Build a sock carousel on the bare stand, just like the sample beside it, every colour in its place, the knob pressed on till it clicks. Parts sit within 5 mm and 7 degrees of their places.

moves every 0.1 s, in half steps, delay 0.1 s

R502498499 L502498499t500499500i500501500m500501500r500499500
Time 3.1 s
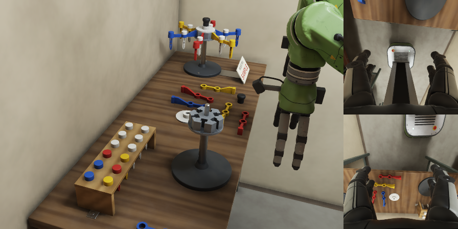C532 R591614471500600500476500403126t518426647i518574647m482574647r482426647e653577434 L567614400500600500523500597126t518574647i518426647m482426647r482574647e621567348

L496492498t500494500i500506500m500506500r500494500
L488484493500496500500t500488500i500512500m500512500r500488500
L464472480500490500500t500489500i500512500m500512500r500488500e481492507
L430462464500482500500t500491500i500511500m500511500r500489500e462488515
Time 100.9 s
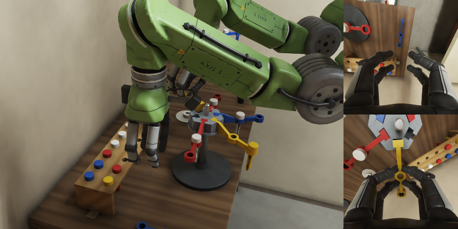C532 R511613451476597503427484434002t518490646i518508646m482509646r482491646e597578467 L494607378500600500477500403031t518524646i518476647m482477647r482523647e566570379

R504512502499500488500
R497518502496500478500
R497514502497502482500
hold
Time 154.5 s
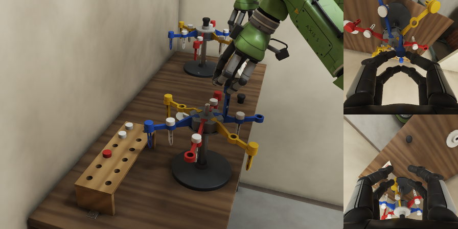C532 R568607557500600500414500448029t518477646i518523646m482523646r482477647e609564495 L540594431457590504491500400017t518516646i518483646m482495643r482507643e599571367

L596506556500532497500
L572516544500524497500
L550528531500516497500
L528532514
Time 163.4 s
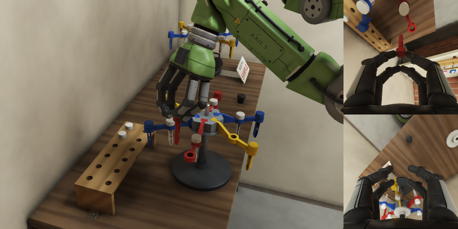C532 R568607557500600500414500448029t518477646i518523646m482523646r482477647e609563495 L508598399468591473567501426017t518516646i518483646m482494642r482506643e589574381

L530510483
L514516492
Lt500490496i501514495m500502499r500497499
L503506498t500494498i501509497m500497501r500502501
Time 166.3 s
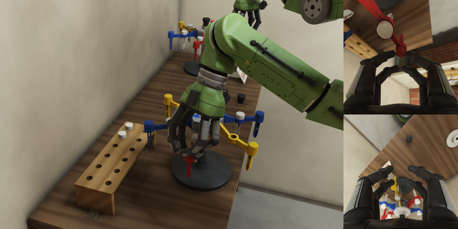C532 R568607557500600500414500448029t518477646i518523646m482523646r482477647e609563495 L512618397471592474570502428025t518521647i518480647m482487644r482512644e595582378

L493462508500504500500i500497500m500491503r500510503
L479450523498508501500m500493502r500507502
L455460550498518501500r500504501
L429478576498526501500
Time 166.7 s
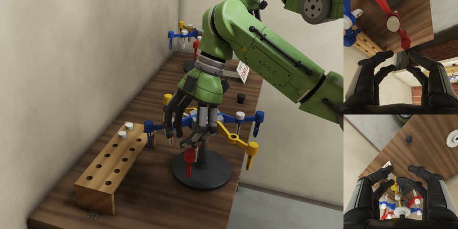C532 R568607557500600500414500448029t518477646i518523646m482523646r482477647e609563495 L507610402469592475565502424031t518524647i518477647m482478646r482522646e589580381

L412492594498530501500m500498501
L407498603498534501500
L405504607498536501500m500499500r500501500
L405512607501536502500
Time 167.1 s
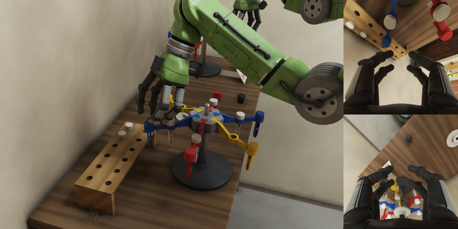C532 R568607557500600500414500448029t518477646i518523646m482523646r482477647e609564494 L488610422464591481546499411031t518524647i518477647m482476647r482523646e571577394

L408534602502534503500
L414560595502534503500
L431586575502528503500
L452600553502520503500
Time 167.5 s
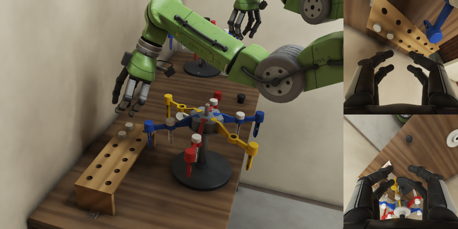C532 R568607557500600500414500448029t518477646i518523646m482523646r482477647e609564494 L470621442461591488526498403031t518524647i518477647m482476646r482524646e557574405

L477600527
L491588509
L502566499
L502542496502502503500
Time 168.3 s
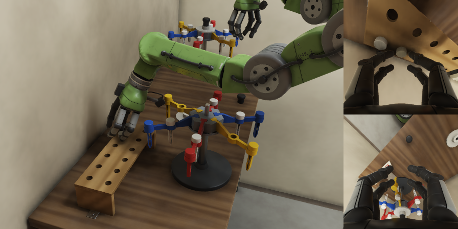C532 R568607557500600500414500448029t518477646i518523646m482523646r482477647e609563494 L466641446458590491521500402031t518524647i518477646m482477646r482524646e555576407

hold
Lt501499499
Li500498500
hold
Lt500498500i500501501m500502500r500498500
L504502495t500492501i500508501m500508500r500492500
L505502494t500489500i500510500m500511500r500489500
Lt500490500i500512500m500511500r500489500
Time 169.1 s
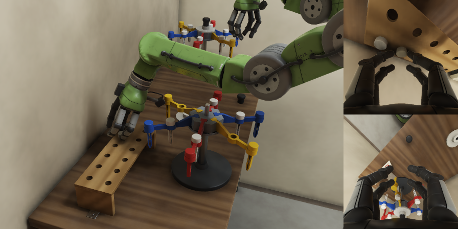C532 R568607557500600500414500448029t518477646i518523646m482523646r482477647e609563494 L466641446458590491521500402020t519517647i518481647m482482647r482518647e555576406

Lt500497498i500507497m500506498r500494498
Lt500492496i500514494m500510495r500490495
Lt500488493i500520490m500513492r500487492
Li500518492m500511494r500489494
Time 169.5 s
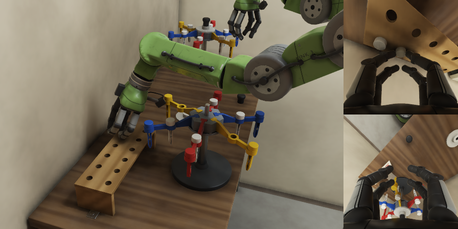C532 R568607557500600500414500448029t518477646i518523646m482523646r482477647e609563494 L467641446458591491521500402017t519516646i518483646m482493642r482507642e555576406

Lt500485494i500520492m500509496r500491496
hold
L502500496
L502496496
L502486496
L502462499t500490497i500515495m500503499r500497499
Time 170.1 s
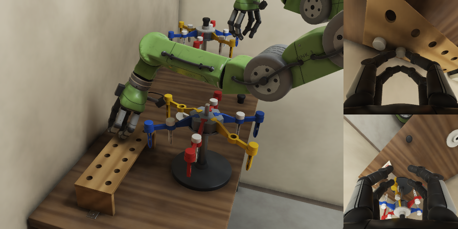C532 R568607557500600500414500448029t518477646i518523646m482523646r482477647e609563494 L467641445459591491521500402017t519516646i518483646m482494642r482506642e555576406

L502436499t500494498i500510497m500498501r500502501
L503410498t500493498i500511497m500499501r500501501
L510398497500494500500t500491497i500513496m500502500r500498500
L527392500500480500500t500490496i500515494m500505498r500495498
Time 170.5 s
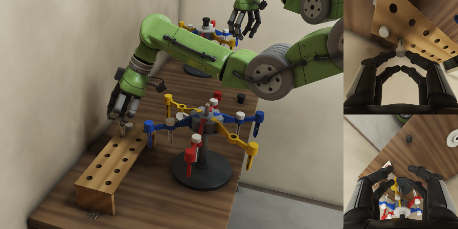C532 R568607557500600500414500448029t518477646i518523646m482523646r482477647e609563494 L468624445458590491522500402018t519516647i518483647m482493643r482507643e556574406

L550392503499464498500t500488495i500517493m500507497r500493497
L579396507499444498500t500487494i500519492m500508496r500492496
L599406510499428498500t500486494i500521492m500509496r500491496
L610428509499420498500
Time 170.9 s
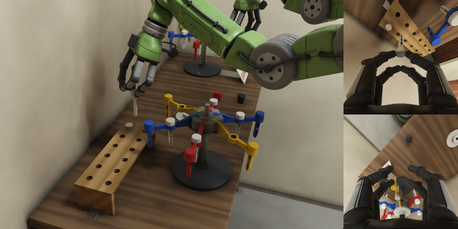C532 R568607557500600500414500448029t518477646i518523646m482523646r482477647e609563494 L482604446464590477554500416017t519516646i518483646m482494643r482506643e559569410

L611452510499420498500
L605478508499424498500
L588492505499434498500
L567500500499448498500
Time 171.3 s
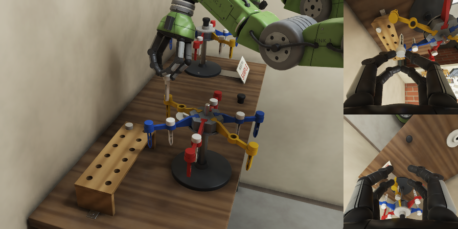C532 R568607557500600500414500448029t518477646i518523646m482523646r482477647e609563494 L503597448480591463589501454017t519516646i518483647m482494643r482506643e564560414

L546504499499466498500
L526512498500480497500
L512518499t500490497i500515495m500503499r500497499
Re498502501 L503514498t500494498i500510497m500498501r500502501e498498501
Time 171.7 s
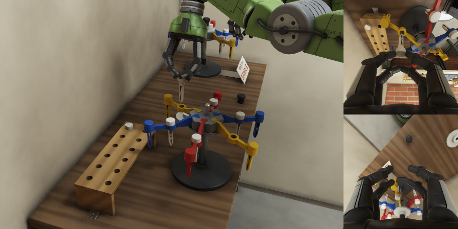C532 R568607557500600500414500448029t518477646i518523646m482523646r482477647e609563494 L509600448487591460595500469017t519516646i518483647m482494643r482506643e565555414

Le500494500
hold
hold
hold
L502502499496504498500
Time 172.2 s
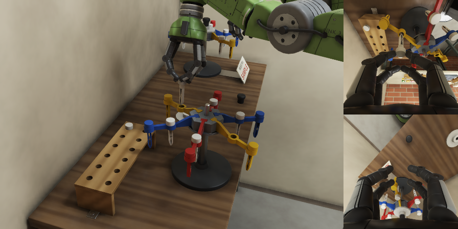C532 R568607557500600500414500448029t518477646i518523646m482523646r482477647e609564494 L509600448487591460595500469018t519516647i518483647m482492644r482508644e565554414

L500508500493508498500
L500514500
L502520499
L502532496
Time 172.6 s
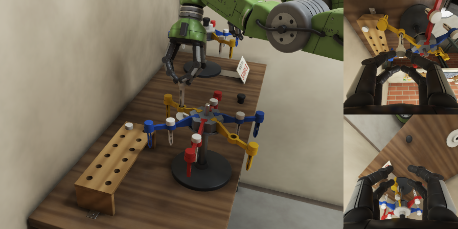C532 R568607557500600500414500448029t518477646i518523646m482523646r482477647e609564494 L509603449487590457594497466018t519516647i518483647m482492644r482508644e565555415

L504544495
L504550495
L504544495
L502532496
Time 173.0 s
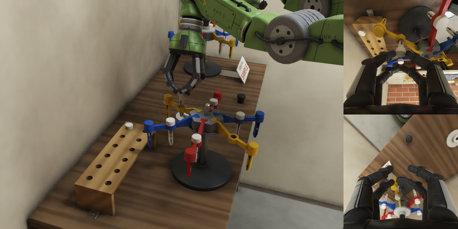C532 R568607557500600500414500448029t518477646i518523646m482523646r482477647e609564494 L510610448487590457594497466018t519516647i518483647m482492644r482508644e565561415

L502522496
Le498482501
Le500478503
hold
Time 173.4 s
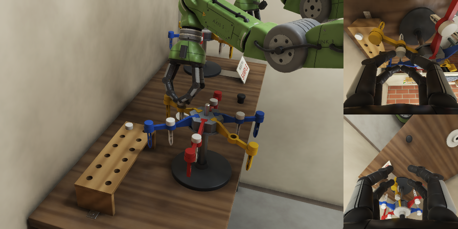C532 R568607557500600500414500448029t518477646i518523646m482523646r482477647e609564494 L510616448487590457594498466018t519516647i518483647m482492644r482508644e566564414

L503500498
L502500499500500500500t500495498i500508497
L502506499t500498499i500503499
L502510496t500501500i500499500
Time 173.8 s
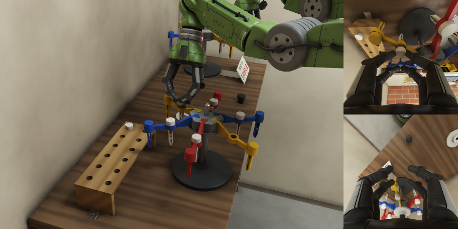C532 R568607557500600500414500448029t518477646i518523646m482523646r482477647e609564494 L510616448487590457594497466018t519517647i518482647m482492644r482508644e566564414

L502510496t500501500i500499500m500498500r500502500
L500506497t500502500i500498500m500497500r500503500
L500502497t500502500i500498500m500496500r500504500
Lt500505500i500495500m500492501r500508501
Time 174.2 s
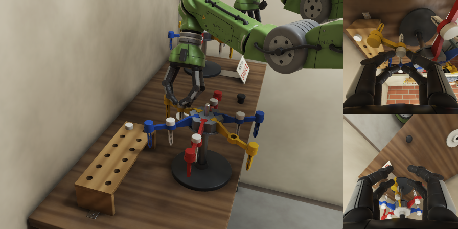C532 R568607557500600500414500448029t518477646i518523646m482523646r482477647e609564494 L510618448487589457594497466023t519519647i518480647m482490644r482510644e566565414

L503492498m500489502r500511502
L500480497t500505500m500490502r500510502
L490464500500504500500t500502500m500493502r500507502
L474458502500510500500i500500499m500496501r500504501
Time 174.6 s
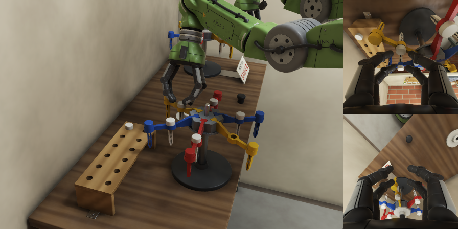C532 R568607557500600500414500448029t518477646i518523646m482523646r482477647e609564494 L509614448487590458594498465032t519524647i518476647m482479646r482521646e565563414

L441474508501522502500
L411504513503534500500m500498500
L387542518503542500500r500501500
L375568519504546502500
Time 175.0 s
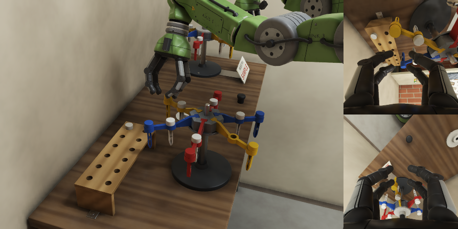C532 R568607557500600500414500448029t518477646i518523646m482523646r482477647e609564494 L492614451479590462585497447032t519524647i518476646m482477646r482523646e558562418

L385588519505544504500
L407598516507536502500
L443594510507524502500
L471578504507514502500
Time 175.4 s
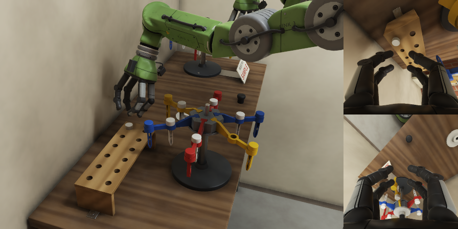C532 R568607557500600500414500448029t518477646i518523646m482523646r482477647e609564494 L472633455471590469570498428032t519524647i518476646m482476646r482523646e547561422

L492554499
L499532498
L502516499501502502500e494488505
Le494488505
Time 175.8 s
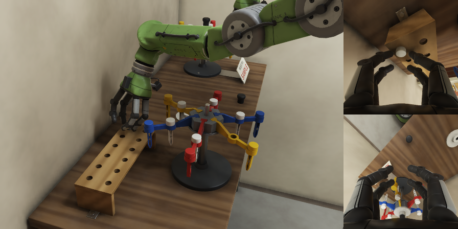C532 R568607557500600500414500448029t518477646i518523646m482523646r482477647e609564494 L471641455469591471567500426032t519524647i518476646m482476646r482523646e544559424

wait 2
Lt500499499
hold
Lt500498500i500500501
Lt500499500i500500501m500501500r500499500
Lt500496499i500505499m500507498r500493498
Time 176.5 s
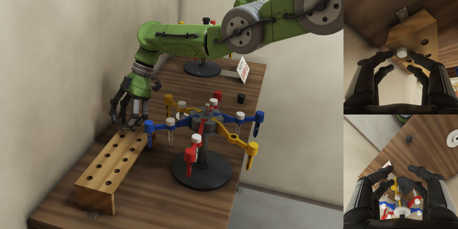C532 R568607557500600500414500448029t518477646i518523646m482523646r482477647e609564494 L471641455469591472567500426030t519524646i518478646m482476646r482523646e544559424

L505502494t500491497i500513496m500514496r500486496
Lt500487496i500520493m500520493r500480493
Lt500489496i500517494r500484494
Lt500489497m500511497r500489497
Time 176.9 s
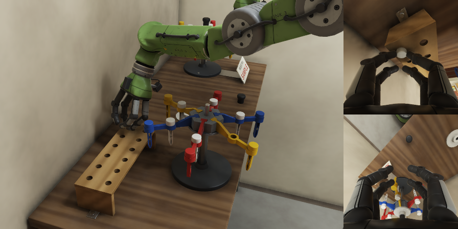C532 R568607557500600500414500448029t518477646i518523646m482523646r482477647e609564494 L471642455469591471567500426017t518518645i518485644m482493641r482506641e545559423

L502500496t500490498i500512497m500503500r500497500
Lt500494499i500506499m500497502r500503502
Lt500493498i500509497m500499500r500501500
Lt500492497i500511496m500502499r500498499
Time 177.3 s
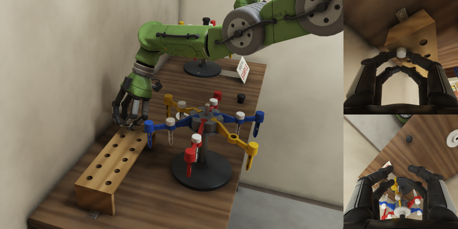C532 R568607557500600500414500448029t518477646i518523646m482523646r482477647e609563494 L471641455469591471567500426018t518518645i518484645m482492642r482508642e545559423

L502500496t500491497i500513495m500505498r500495498
L502498496t500489496i500515494m500506498r500494498
L502494496i500516493m500506497r500494497
L502484496t500487495i500518493m500508497r500492497
L500456497t500491498i500512497m500502500r500498500
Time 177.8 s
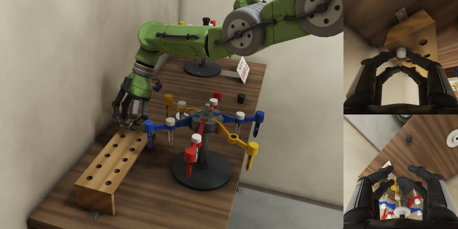C532 R568607557500600500414500448029t518477646i518523646m482523646r482477647e609564494 L471641455469591471567500426017t518517645i518484645m482494642r482506642e545560423

L503428498t500495499i500507499m500497502r500503502
L506404495500502500500t500494498i500509497m500498501r500502501
L511394492500508500500t500493497i500511495m500501499r500499499
L530388483500524500500t500491496i500514494m500504498r500496498
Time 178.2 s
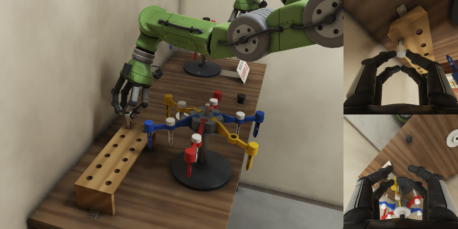C532 R568607557500600500414500448029t518477646i518523646m482523646r482477647e609563494 L472626455468591472566500425018t518517646i518484646m482492643r482508643e549562419

L553386471499542498500t500489496i500515494m500506497r500494497
L577390456497562500500t500488495i500516493m500507497r500493497
L591400448497576500500t500487495i500518493m500508497r500492497
L600424444497582500500
